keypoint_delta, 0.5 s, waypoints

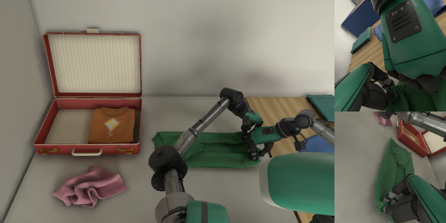R 350 727 620, 0 100 1, -98 0 22, 0, tips 13 34 124, 22 50 125, 4 49 125, -13 48 121, -28 49 109. L 349 727 723, 0 100 0, -98 0 -18, 1, tips 15 -38 124, 22 -55 126, 6 -53 126, -13 -48 122, -28 -49 109. Base. Camera 769, 2 65 76, 100 -4 0

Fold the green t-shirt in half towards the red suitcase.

R475453500500500499500500499t507540479i496478488m502488494r500499500l500501500 L474452500505500501496500499t505462479i497523489m499513494r500501500l500499500 B500500500
